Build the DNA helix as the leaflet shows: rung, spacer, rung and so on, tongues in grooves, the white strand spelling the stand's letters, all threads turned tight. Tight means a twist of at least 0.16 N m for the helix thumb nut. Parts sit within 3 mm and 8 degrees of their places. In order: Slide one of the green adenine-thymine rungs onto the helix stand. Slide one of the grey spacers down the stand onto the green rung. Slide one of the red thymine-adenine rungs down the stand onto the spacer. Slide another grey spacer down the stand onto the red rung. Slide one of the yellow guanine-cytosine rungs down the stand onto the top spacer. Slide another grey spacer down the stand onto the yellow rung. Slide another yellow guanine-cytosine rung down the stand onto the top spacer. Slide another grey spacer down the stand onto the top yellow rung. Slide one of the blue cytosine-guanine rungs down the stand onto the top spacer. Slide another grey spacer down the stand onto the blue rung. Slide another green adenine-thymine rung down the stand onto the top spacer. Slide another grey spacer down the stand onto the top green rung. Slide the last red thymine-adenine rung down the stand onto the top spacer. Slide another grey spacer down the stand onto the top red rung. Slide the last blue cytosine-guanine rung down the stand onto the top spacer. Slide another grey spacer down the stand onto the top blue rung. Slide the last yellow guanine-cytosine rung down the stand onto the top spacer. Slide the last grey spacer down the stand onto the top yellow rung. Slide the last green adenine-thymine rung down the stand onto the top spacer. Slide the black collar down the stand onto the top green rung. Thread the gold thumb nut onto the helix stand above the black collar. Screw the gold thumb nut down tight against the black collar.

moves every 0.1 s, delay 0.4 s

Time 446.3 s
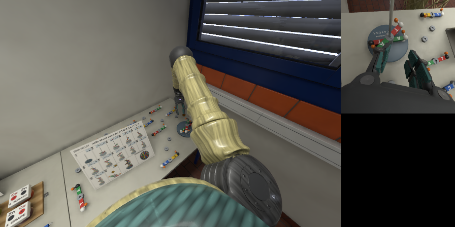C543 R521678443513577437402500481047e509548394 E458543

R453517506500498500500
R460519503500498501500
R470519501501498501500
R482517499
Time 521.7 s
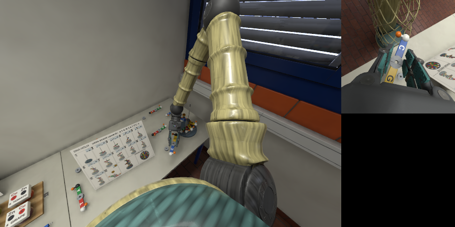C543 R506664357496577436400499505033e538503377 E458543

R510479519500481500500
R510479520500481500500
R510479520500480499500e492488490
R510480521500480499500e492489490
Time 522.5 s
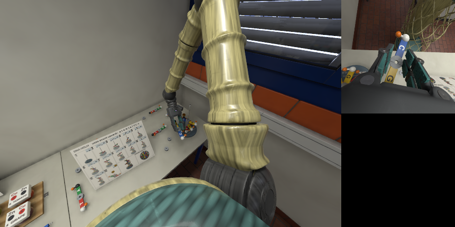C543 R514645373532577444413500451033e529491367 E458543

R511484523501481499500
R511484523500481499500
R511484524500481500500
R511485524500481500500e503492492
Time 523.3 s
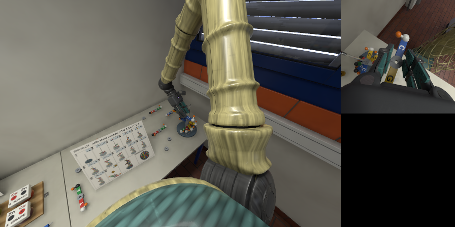C543 R524630393556577470453499412033e528483358 E458543

R512492527501481500500e506496495
R513494527501481500500e507497496
R512497526501481500500e507498498
R510501523501483499500e505501501
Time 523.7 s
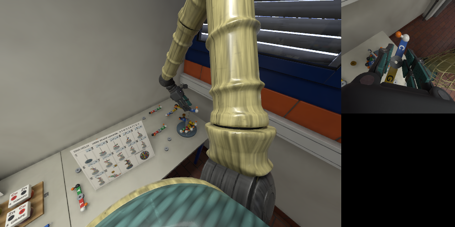C543 R530625404563577487480499402033e530480356 E458543

R508505518500487499500e502503503
R505509513500491500500e500505505
R503511508501495500500
R501509504
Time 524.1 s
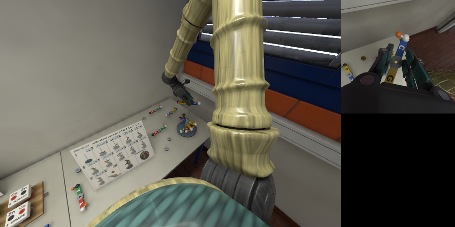C543 R535623416564577505508500400033e533479355 E458543

R500505501500499500500
R500502500
R500501499
R500501499
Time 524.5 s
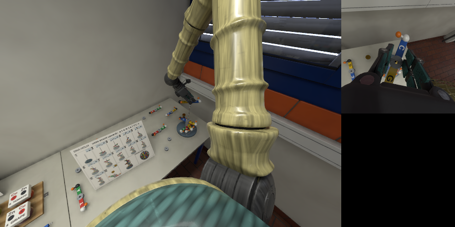C543 R537627421563576512519500402033e532481357 E458543

hold
hold
hold
hold
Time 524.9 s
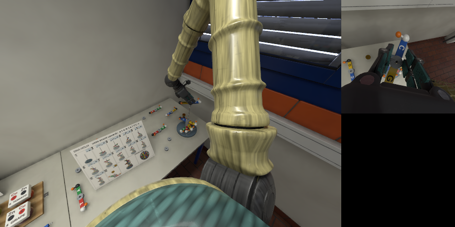C543 R538628421563577512519500402033e532482358 E458543

R502500498
R503502498
R502503498
R501504499500501500500
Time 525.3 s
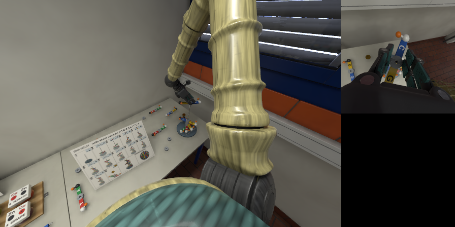C543 R538628421563577512519500402033e532482358 E458543

R500505499
R500506499
R500506499
R499504500
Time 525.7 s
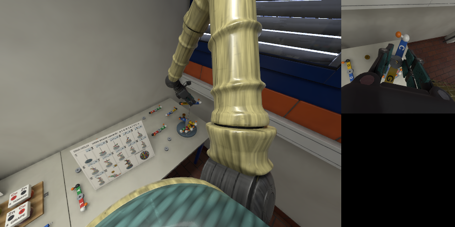C543 R539630421563577512519500402033e532483359 E458543

R499501500
hold
hold
R500502499
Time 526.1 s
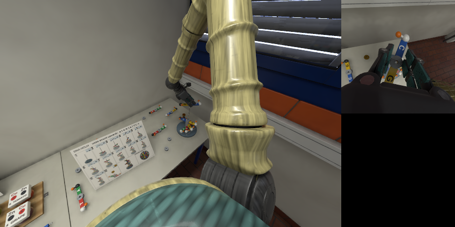C543 R539632421563576512518500402033e531484360 E458543

R500506499e501504504
R499508500e500505506
R499509500e498506506
R500513500
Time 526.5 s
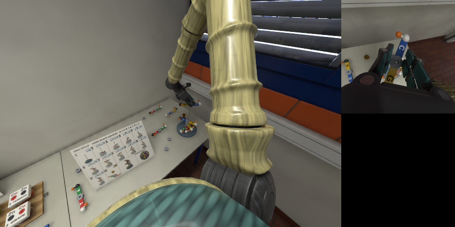C543 R539633421563577512518500402033e531484361 E458543

R500517499
R500526500
R499531500e490519517
R499534500e490523519
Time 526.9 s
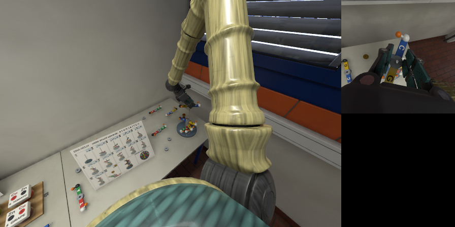C543 R539637421563576512518500402033e530487363 E458543

R499535499e487525519
R499537499e486526518
R499537500e487527518
R500532500e490524515
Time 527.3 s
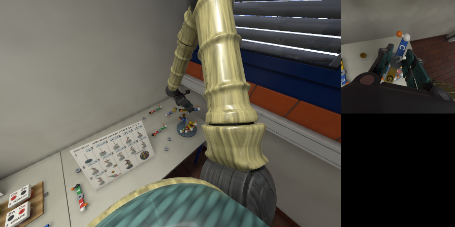C543 R539650421564576512518500402033e525496370 E458543

R500525499e492519511
R499518499
R499513499
R500508499
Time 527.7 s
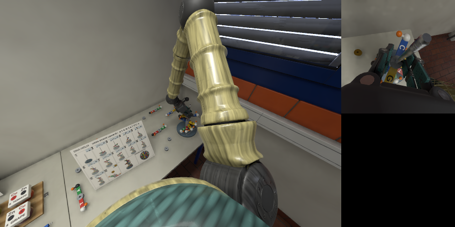C543 R539666421564576511518500402033e519507378 E458543

R500504500
R500502500
R499502499
hold
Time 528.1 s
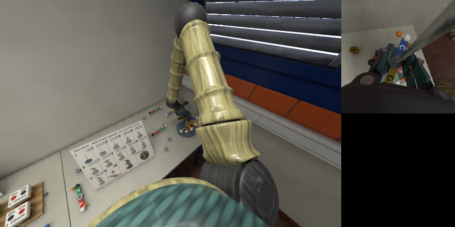C543 R539672421563576512518500402033e516513381 E458543

hold
hold
hold
hold
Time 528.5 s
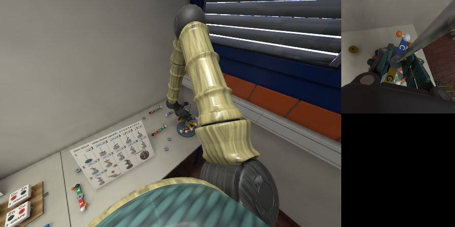C543 R539673421563576512518500402033e516513381 E458543

hold
R500500500500500500513
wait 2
R500499499
R499498499
R494495498
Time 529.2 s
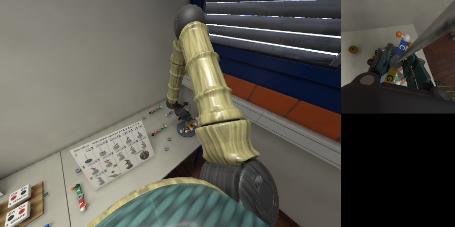C543 R539673421563576512518500402046e516513381 E458543

R487490497
R479482495
R472475494
R463475495500498500500e493483487
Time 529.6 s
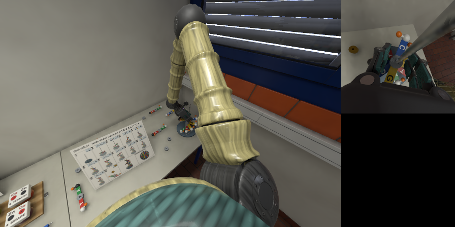C543 R538672421563576512518500402046e516513381 E458543

R457479499500497500500
R453489506500495500500
R451499512500494500500
R451506514500494500500e476514503
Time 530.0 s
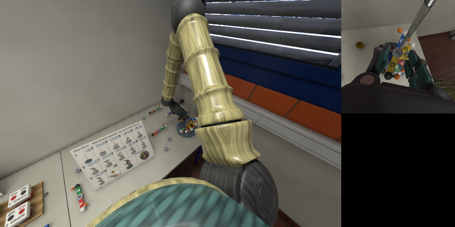C543 R526663419563577513520500402046e513506376 E458543

R451508516500494500500e478517505
R452510516500494500500e475519504
R452512517500493501500e474521503
R452513518500493501500e475522503
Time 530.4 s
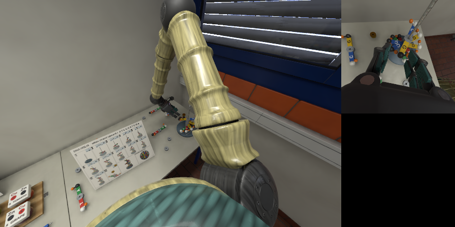C543 R508661423562576517527500404046e505506374 E458543

R453513518500493500500e475524503
R453515518500493500500e475525502
R454516518501493501500e475527502
R454516519501494501500e476529502
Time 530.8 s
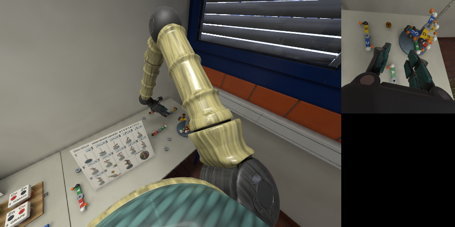C543 R484667431560577523536500407046e492517376 E458543

R454516519501494501500e477530501
R455518519500493500500e477532500
R456519519500492500500e477534500
R456520520501493501500e478536500
